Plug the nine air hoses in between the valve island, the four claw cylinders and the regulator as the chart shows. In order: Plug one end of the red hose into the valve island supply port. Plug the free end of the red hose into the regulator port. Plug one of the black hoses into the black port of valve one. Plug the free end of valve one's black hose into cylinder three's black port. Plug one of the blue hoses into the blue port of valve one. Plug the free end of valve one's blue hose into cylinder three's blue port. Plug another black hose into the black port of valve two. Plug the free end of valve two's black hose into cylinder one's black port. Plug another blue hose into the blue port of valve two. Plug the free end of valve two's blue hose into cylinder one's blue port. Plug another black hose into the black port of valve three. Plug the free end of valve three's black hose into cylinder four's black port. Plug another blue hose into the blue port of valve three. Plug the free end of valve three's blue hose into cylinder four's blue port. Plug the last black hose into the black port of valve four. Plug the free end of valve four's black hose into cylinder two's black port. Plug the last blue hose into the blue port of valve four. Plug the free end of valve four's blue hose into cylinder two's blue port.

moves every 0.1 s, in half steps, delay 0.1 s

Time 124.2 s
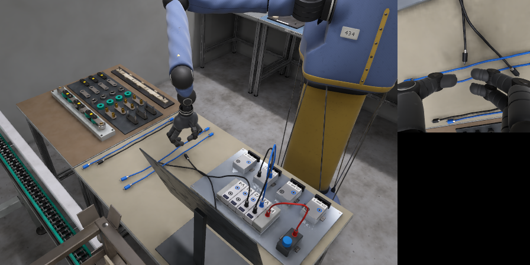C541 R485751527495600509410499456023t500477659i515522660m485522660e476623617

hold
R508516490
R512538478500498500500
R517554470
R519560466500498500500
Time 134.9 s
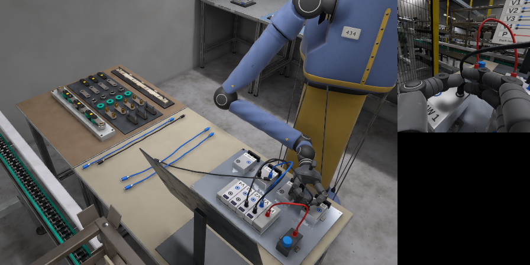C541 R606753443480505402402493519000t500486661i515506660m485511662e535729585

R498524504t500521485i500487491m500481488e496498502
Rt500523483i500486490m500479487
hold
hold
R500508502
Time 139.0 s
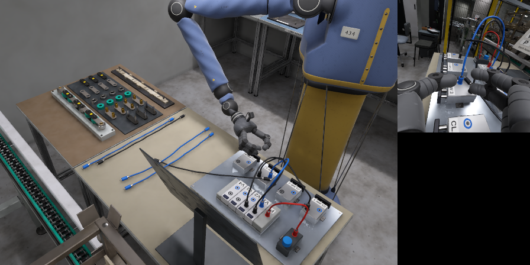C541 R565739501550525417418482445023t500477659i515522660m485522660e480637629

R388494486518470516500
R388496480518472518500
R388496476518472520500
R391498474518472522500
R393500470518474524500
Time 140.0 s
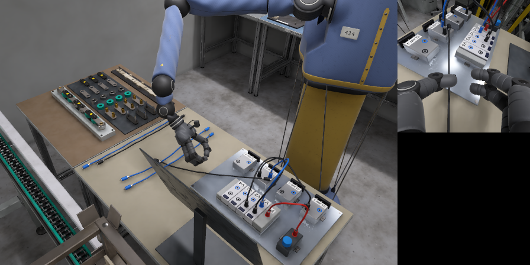C541 R505742489563567461462482409023t500477659i515522660m485522660e478628622

R393502466517474532500
R399502468515476534500
R405502472513478534500
R405500474513478534500
R404502476511478534500
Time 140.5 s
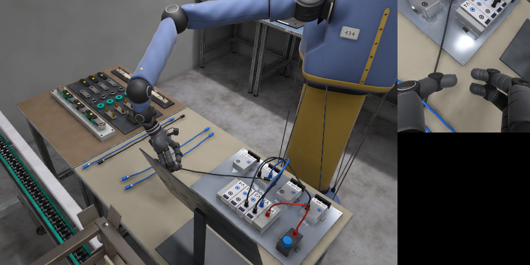C541 R477744482548586481486487402023t500477659i515522660m485522660e476636599

R404502478509478534500
R404502480509480536500
R402502482507480536500e506492426
R400504486505480536500e505480438
R398504488503480536500e503466442
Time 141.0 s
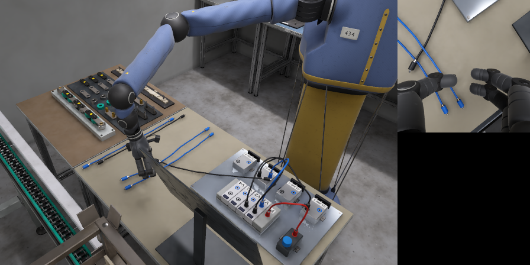C541 R446747477520598495511493401023t500477659i515522660m485522660e477635576

R400508492501482534500e505466454
R404510496499484532500e505484466
R420510498497486528500
R442510499498490522500
R468506499498494514500
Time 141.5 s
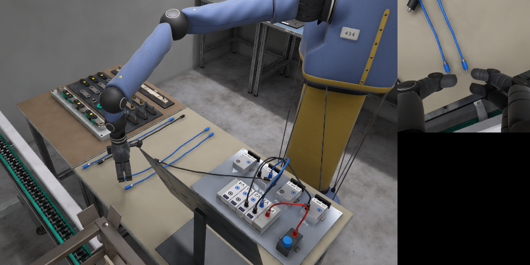C541 R422751476497600497526497403023t500477659i515522660m485522660e477630569

R490500500
hold
hold
hold
hold
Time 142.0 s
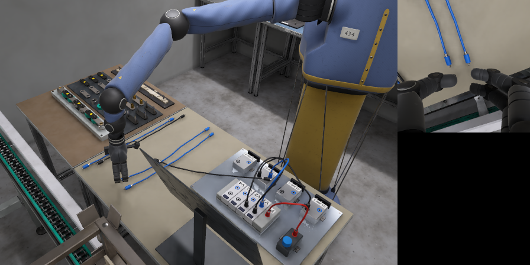C541 R421751476494600496527498404023t500477659i515522660m485522660e477630570

hold
R502494502
hold
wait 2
R516514504
R530534507500502500500
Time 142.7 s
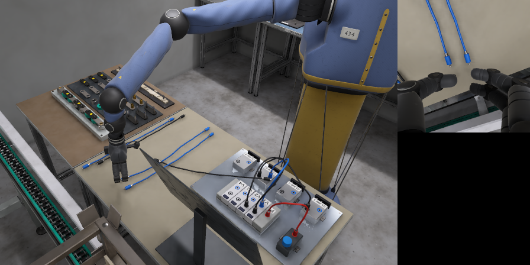C541 R422753476494600496527498404023t500477659i515522660m485522660e477631570

R538548507
R542554507498502500500
R534554507
R522548504
R512538500
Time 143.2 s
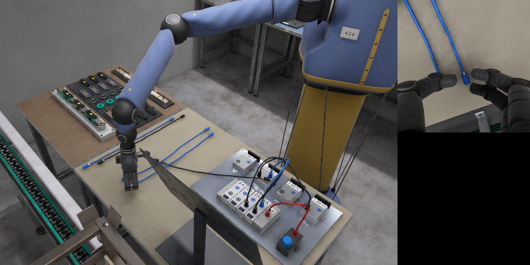C541 R430766477494600496525497403023t500477659i515522660m485522660e478636572

R504526500
R502512502
hold
hold
Rt500503500i500497500m500497500
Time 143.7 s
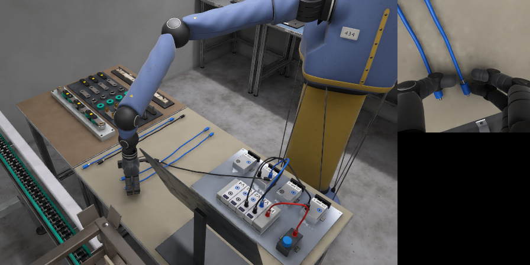C541 R430772477494600496525497403022t500477658i515522660m485522660e478639571

Rt500504500i500495500m500495500
Rt500504500
Rt500504500i500496500m500495500
Ri500496500m500495500
R504498500t500503500i500496501m500495500
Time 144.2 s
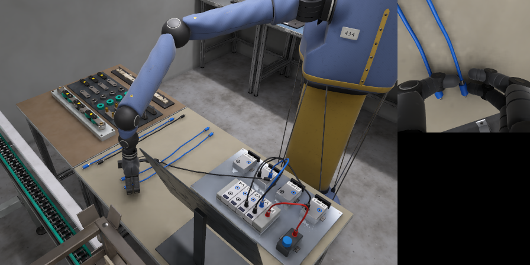C541 R430772477494600496525497403012t500482658i515516659m485516660e478639571

Rt500498500i500496501m500501500
Ri500496500
R502498502i500495500
hold
Ri500496501
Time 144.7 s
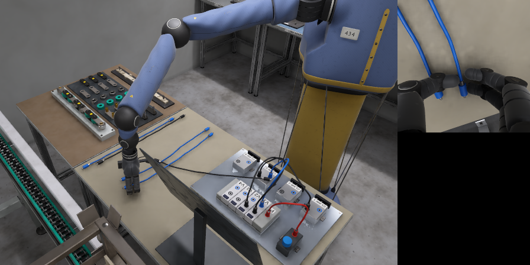C541 R430772477494600495525497403010t500480658i515509659m485517660e478639570

Ri500496501
Ri500496501
Ri500496501
Rt500504499i500499499m500497499
Rt500512495i500493496m500490496
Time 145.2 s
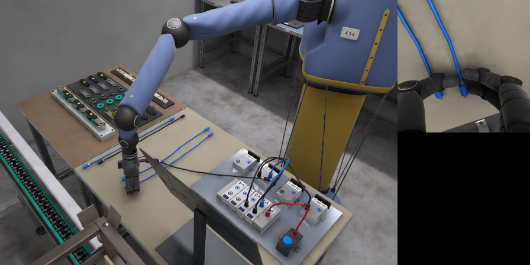C541 R430772477494600495525497403007t500481658i515505660m485517660e478639571

Rt500519490i500488492m500485492
Rt500520488i500486491m500484491
Rt500516491i500487493m500487494
Rt500513493i500489495m500490496
hold
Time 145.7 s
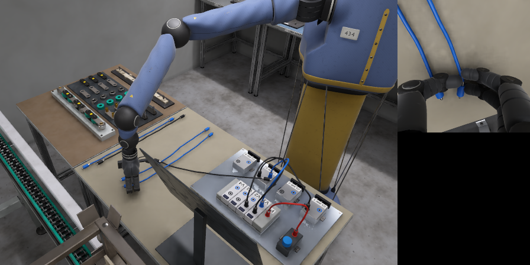C541 R430772477494600495525497403000t500486658i515504659m485511658e478639571

Rt500515491i500487493m500489494
Rt500517490i500486492m500487493
R502494500t500519487i500483490m500485491e502500484
R502470500
R504442500500502500500t500518488i500484490m500486492
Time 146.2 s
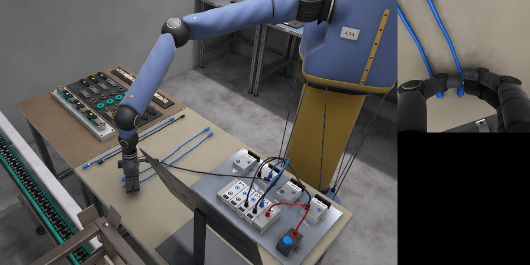C541 R430770477494600495525497403000t500486658i515504660m485511659e478637571

R508422502500508496500t500516490i500486492m500488494
R512416500500516492500t500512493i500489494m500491496
R522416494498524488500
R536418487498530484500t500515491i500487493m500489494
R550422485498532480500t500517490i500486492m500487493e498482490
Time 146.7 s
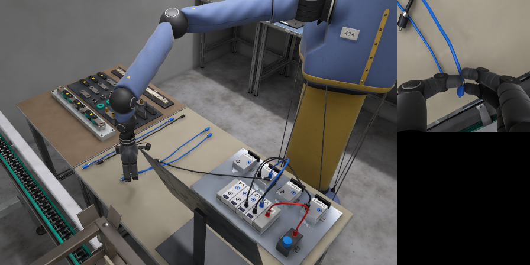C541 R435748475501600494508494400000t500486659i515504660m485511660e476630576

R558422481496532478500t500519488i500484490m500486492
R566422477494530476500t500521486i500483489m500484491e498480504
R574426478494530476500e496476504
R581428476493530474500e498482516
R585434476491528474500e498500524
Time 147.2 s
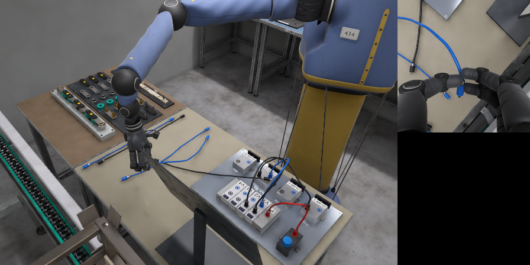C541 R453728469519597485477490403000t500486659i515504660m485511660e475623582

R589444476489526472500
R591452476487524472500
R595458476485524472500
R597466476483524472500
R600476478483522472500t500521485
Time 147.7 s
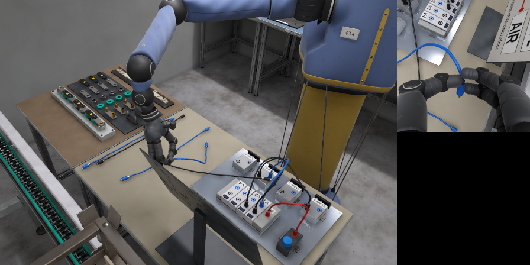C541 R478716461535588467452486413000t500486659i515504660m485510660e474625595

R600484480481520470500
R600496480479520470500
R600504484477520472500
R600514488477518472500
R600520490475518471500m500484490e505504544
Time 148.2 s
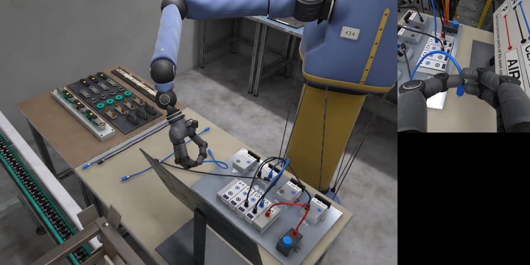C541 R506716455547570446434487426000t500486659i515504660m485510660e475627609

R596530492473518471500
R596536494473516471500
R594546498473516473500
R592552500473518473500
R590556502471518473500
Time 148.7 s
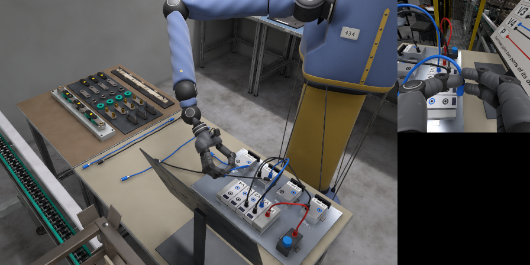C541 R531726452550543425421489440000t500487659i515504660m485511660e477634613

R590560502470518475500
R584562500470518477500
R580560496472516479500e523604458
R566552493476514486500e525596460
R550538491482512490500
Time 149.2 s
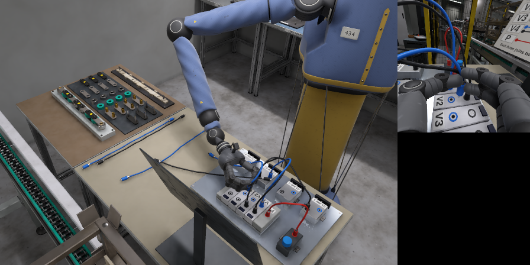C541 R552741450544514411411492454000t500487659i515504660m485511660e481657604

R530522495490508494500
hold
R504498502t500518488i500485490m500486492
R504498502498500500500t500515491i500487493m500488494
Rt500511493i500490494m500491495
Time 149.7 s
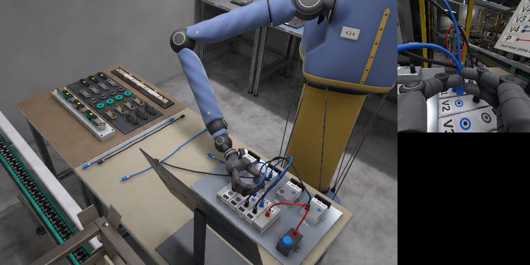C541 R555744450542508410410492458000t500487659i515504661m485511660e483663602

Rt500510494i500491495m500492496
hold
hold
Rt500509495i500492495m500493496
R504498500
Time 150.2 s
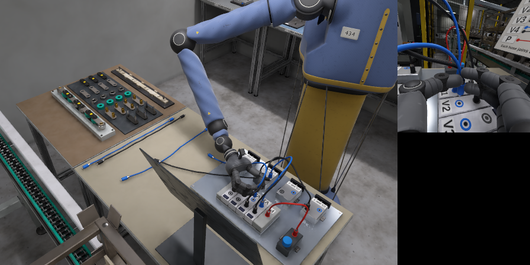C541 R555744450542508410410492458000t500486659i515504661m485511661e483664602

Rt500506497i500495497m500495498
Rt500504498i500496498m500496498
hold
Rt500505497i500495497
hold
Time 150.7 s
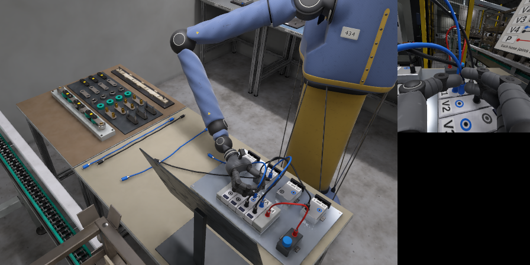C541 R555744450542508410410492458000t500486660i515505661m485512661e483664602

Rt500506496i500494497m500495497
hold
hold
Ri500494496
R502498502502500500500t500507496m500494496
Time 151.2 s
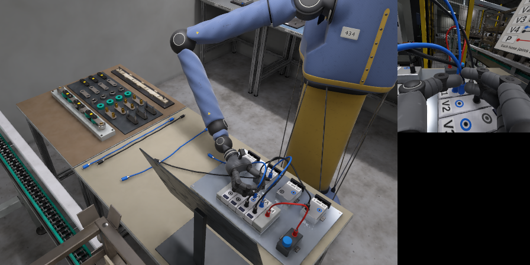C541 R555744449542508410410492458000t500486660i515505661m485512661e484664602

R500502504510500500500
R500504506516500500500t500508495i500493496m500493496
R500506504i500492496
R500510502504500500500t500509495
R502514502i500492495m500492496
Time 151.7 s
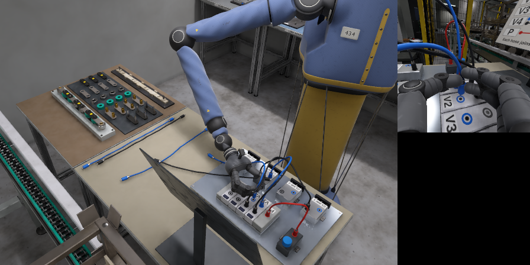C541 R555746450542515410410496457000t500486659i515505661m485512661e483662603

R502512502t500510494m500492495
R502512502i500491494
R502514502m500491495
R502518504t500511494i500490494
R500522506t500511493m500490494
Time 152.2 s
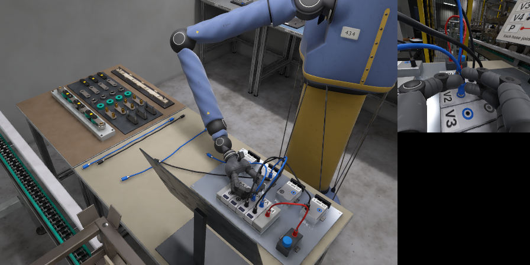C541 R555749450542515410410496457000t500486659i515505661m485512661e483663602

R498526506t500512493
R498526506i500489494
Rt500513492i500489493m500489494
hold
Rt500514491i500488492
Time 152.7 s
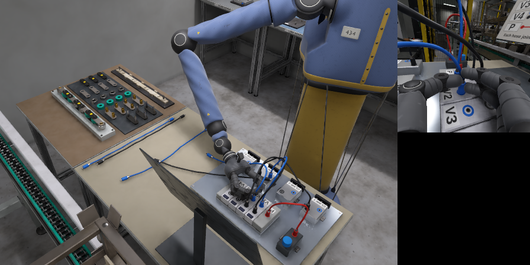C541 R554750450542514410410496457000t500486659i515504661m485512661e484665602

Rm500488493
Rt500515491
R500516504i500487492
R502500502t500516490m500487492
R504492500i500487491
R504492500i500486491m500486492
Rt500517489e498494496
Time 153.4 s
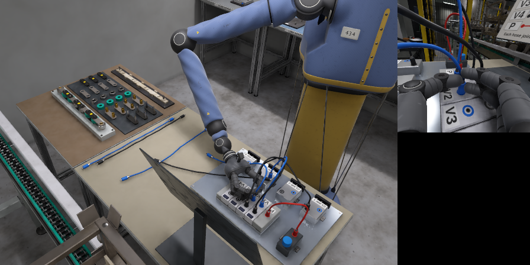C541 R554750450542516411410497457000t500486659i515504661m485512661e483664603

Ri500486490m500486491
Rt500517488i500485490m500485491
Rt500518488
Rt500516489i500488491m500487492
Rt500506494i500499495m500496495
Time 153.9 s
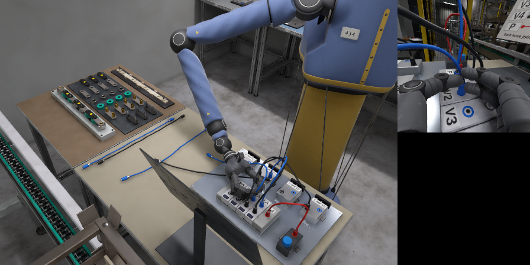C541 R554750450542515410410496457000t500486659i515504661m485512661e483663602

Rt500494499i500513498m500506498
Rt500490501i500517499m500510499
Rt500489502i500516500m500511501
Rt500494500i500509501m500506501
Rt500499499i500502500
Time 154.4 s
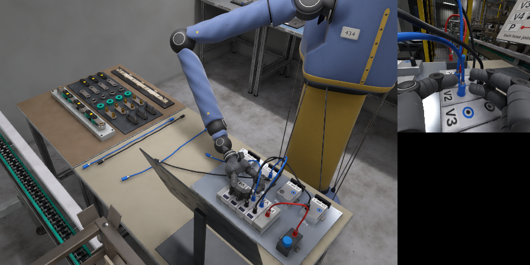C541 R554750450542515410410496457024t500476659i515522660m485522660e483663602

Ri500499500
hold
hold
R496494516
R485490540
R467484553504496504500
